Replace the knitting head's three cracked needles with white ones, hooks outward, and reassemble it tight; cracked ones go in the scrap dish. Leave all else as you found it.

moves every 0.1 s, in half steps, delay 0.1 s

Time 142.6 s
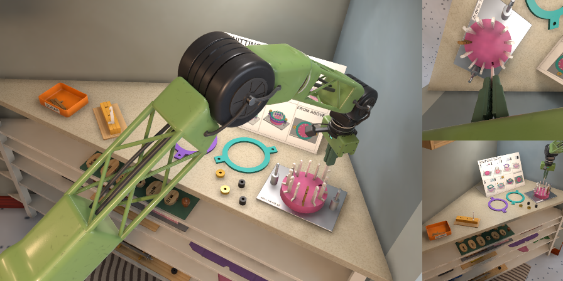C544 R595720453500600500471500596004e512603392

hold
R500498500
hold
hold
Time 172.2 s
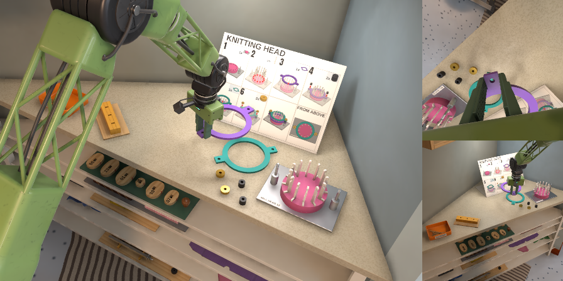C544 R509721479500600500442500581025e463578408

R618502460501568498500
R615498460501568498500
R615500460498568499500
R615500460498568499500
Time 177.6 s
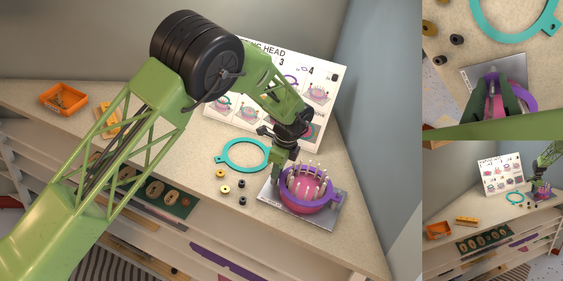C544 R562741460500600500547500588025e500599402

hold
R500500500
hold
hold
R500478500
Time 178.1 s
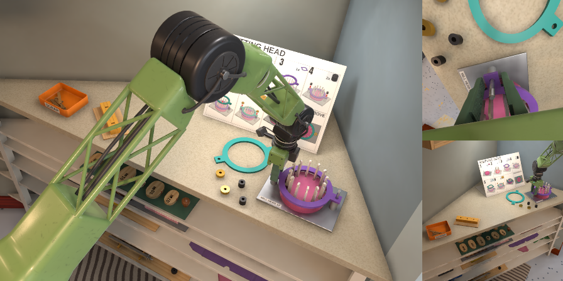C544 R562741460500600500547500588034e500599403

R500454500
R500436500
R495438497
R468452476
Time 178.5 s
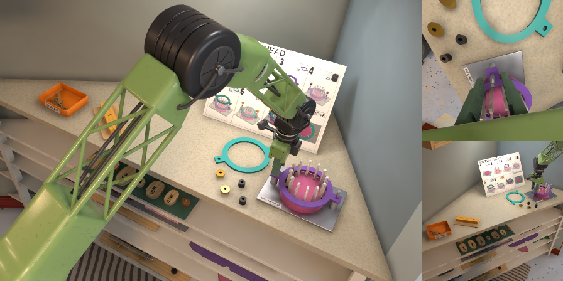C544 R562733460500600500547500588034e498595400

R436470451
R417484439
R412500436500500500500
R422528443
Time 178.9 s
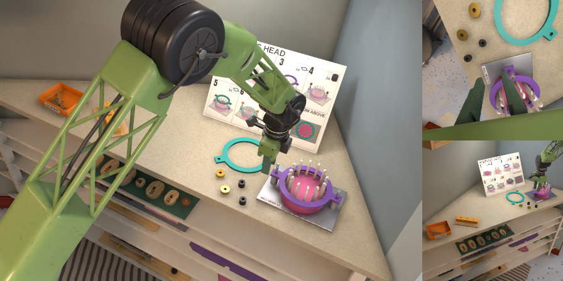C544 R550725451500600500547500588034e489583394

R438554455
R466570475
R487566491
R498542499
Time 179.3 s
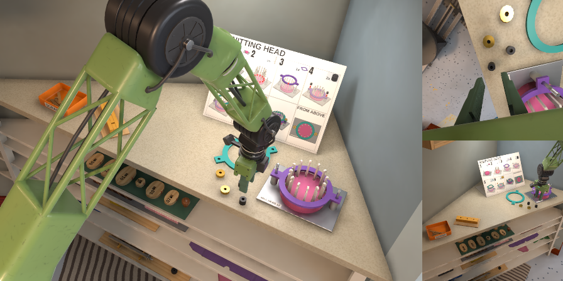C544 R537735442500600500547500588034e486580393

R500516500
hold
hold
R500524500
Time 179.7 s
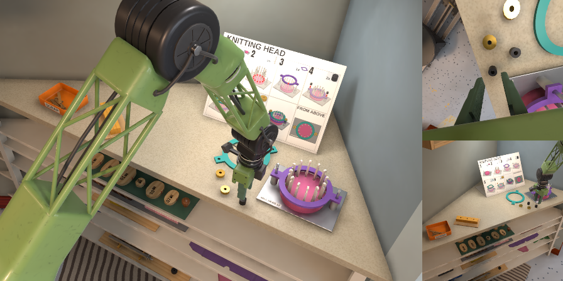C544 R537741442500600500547500588034e488583395

R500546500
R502558501
R500550500
R500530500
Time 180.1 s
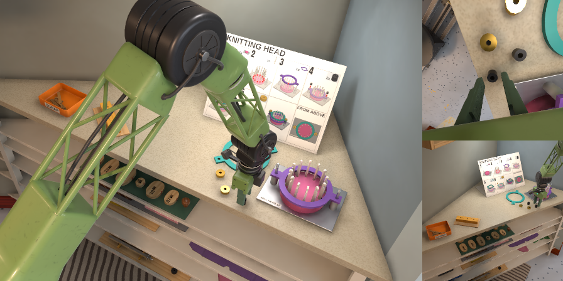C544 R537749442500600500547500588034e492588398

hold
hold
R502498501500500500475
hold
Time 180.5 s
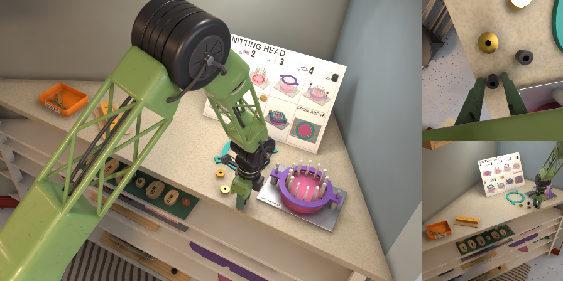C544 R537753442500600500547500588034e493591400

R500500500
hold
hold
hold
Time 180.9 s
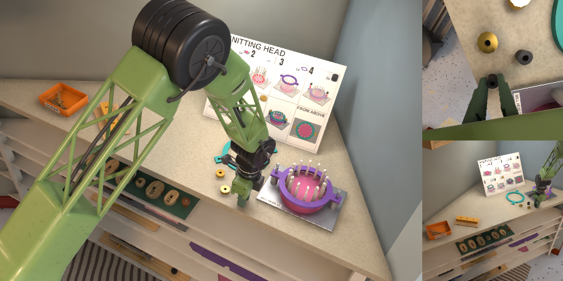C544 R537753442500600500547500588020e493591400

hold
hold
R500478500
R500454500
R500422500
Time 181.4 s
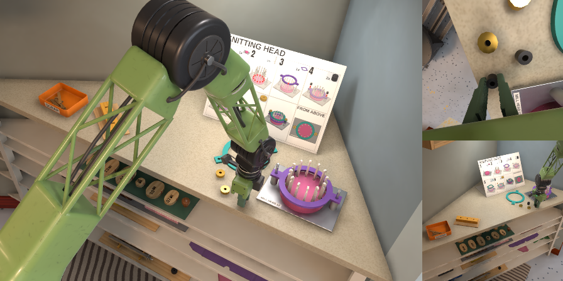C544 R537751442500600500547500588019e493590399

R504404500
R521390500
R545396497
R579426498
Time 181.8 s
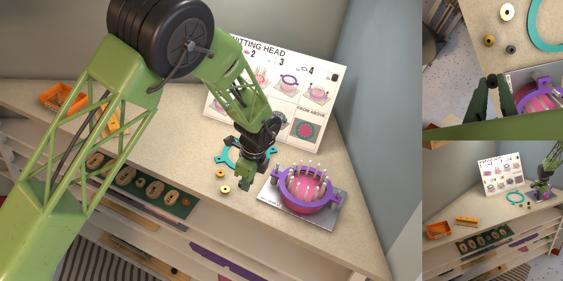C544 R539731442500600500547500588019e485579391

R607458497
R624484495
R626496494
R626502494
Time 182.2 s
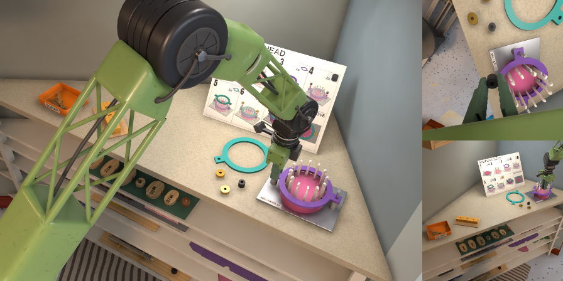C544 R560720441499600500547501588019e493581386

R628504495
R626502494
R621504496
R599522497
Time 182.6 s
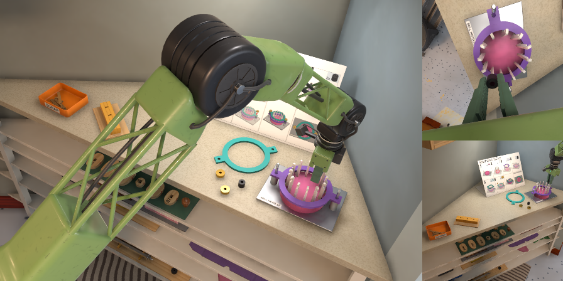C544 R587720439499600500547501588019e508593384

R570536497
R535528499
R512510500
hold
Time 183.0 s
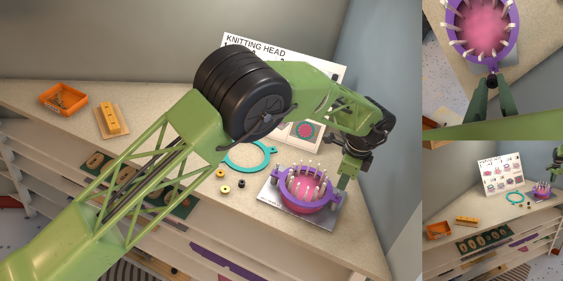C544 R603725438499600500547501588019e518604385

R500500500
hold
R500510500
R501522498
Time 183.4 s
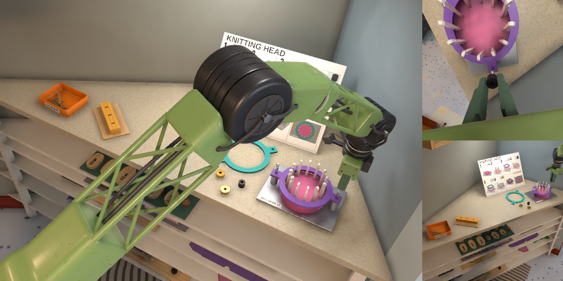C544 R603725438500600500547500588019e518604385

R501528498
R500526500
R500528500
R500530500
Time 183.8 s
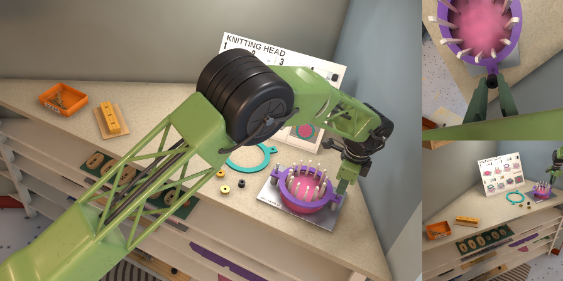C544 R603730438500600500547500588019e520606385

R500518500501500498500
hold
hold
hold
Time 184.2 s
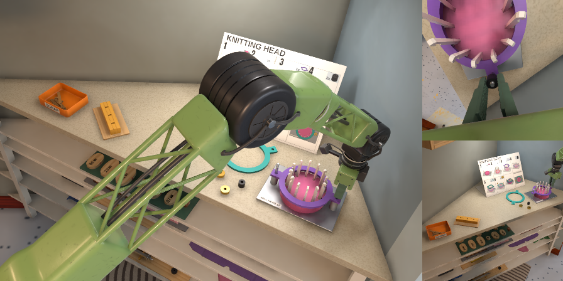C544 R603734438500600500547500588019e521608386

R500514500
R500526500
R500528500
R500516500500500500514
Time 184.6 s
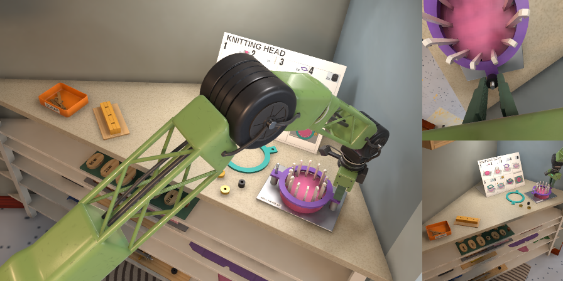C544 R603737438500600500547500588019e522609387

R500506500
R500504500
hold
hold
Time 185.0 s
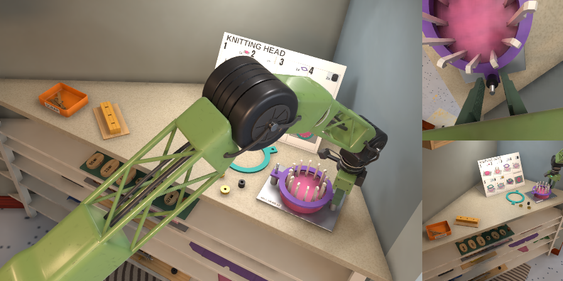C544 R603739438500600500547500588034e522610387

hold
R500482500
R500462500
R498448499
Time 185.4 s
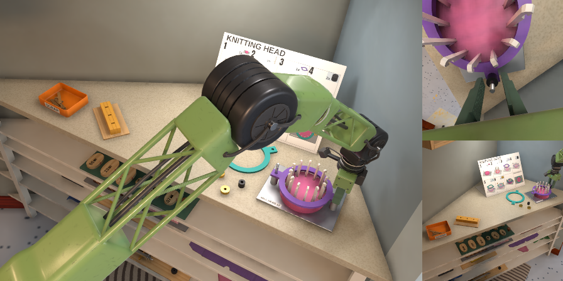C544 R603736438500600500547500588034e522610387

R495444502
R470438509
R438438518
R409458528
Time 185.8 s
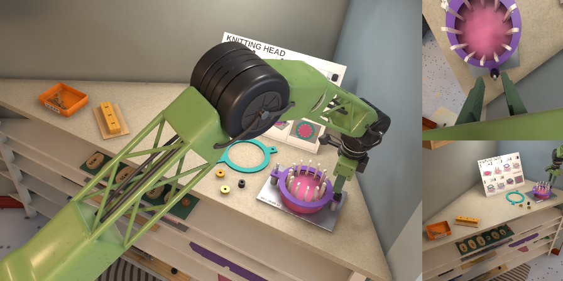C544 R599724439501600500547499588034e517603385

R391486532
R383500534
R382500533
R383500534
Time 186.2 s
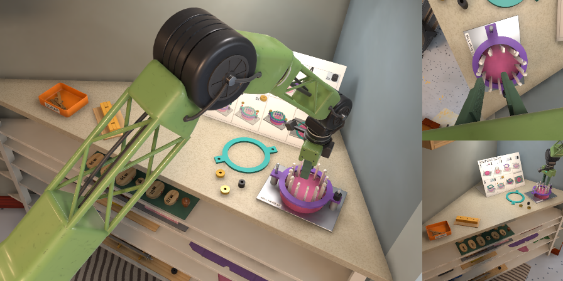C544 R575720447501600500547499588034e503591388

R383502534
R383504534
R387518532
R405548528
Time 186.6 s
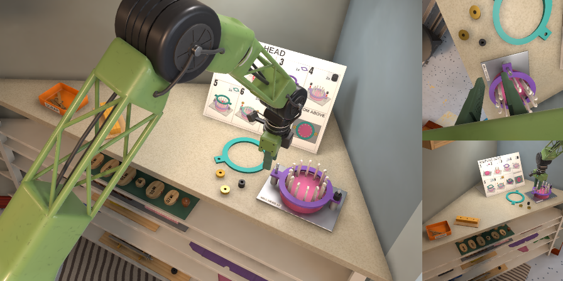C544 R550721454501600500547499588034e489582393

R427576521
R458588514
R482574504
R496544500
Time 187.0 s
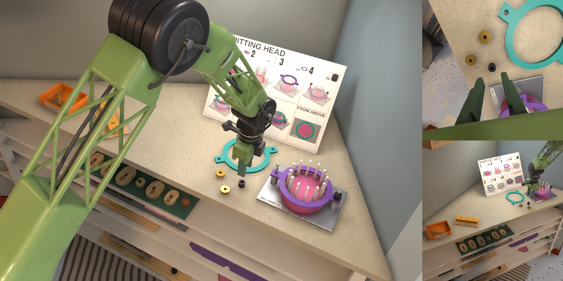C544 R537737458501600500547500588034e485586402

R500516500
hold
hold
R500524500
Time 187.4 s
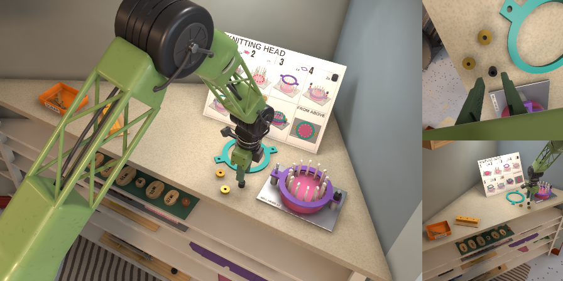C544 R537741458500600500547500588034e486589404

R500546500
R502558501
R500548500
R500528500
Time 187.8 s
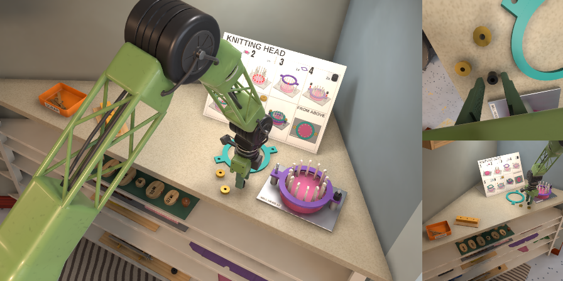C544 R537750458500600500547500588034e489593407

R500510500
hold
R500500500499500502475
hold
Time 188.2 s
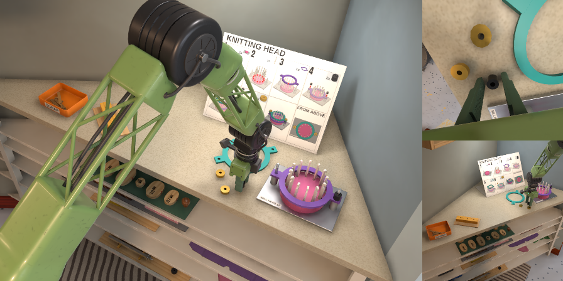C544 R537753458500600500547500588034e491596408

hold
hold
hold
hold
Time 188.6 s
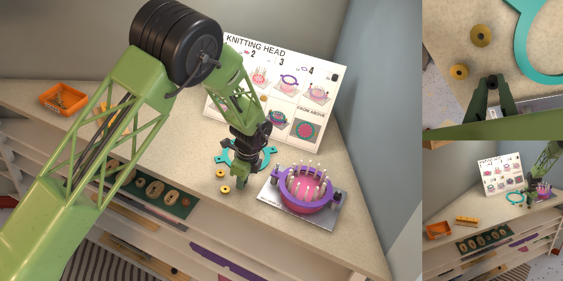C544 R537753458500600500547500588020e491596408

hold
hold
R500478500
R500454500
R500428500
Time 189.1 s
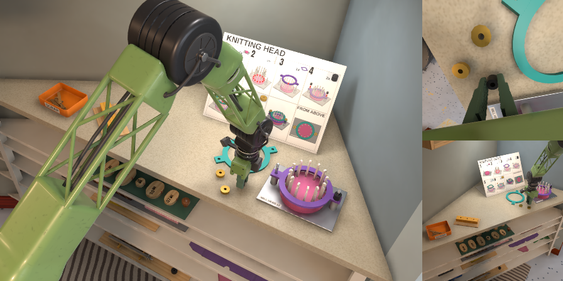C544 R537750458500600500547500588019e490595408

R504414500
R521406503
R543412505
R574444506
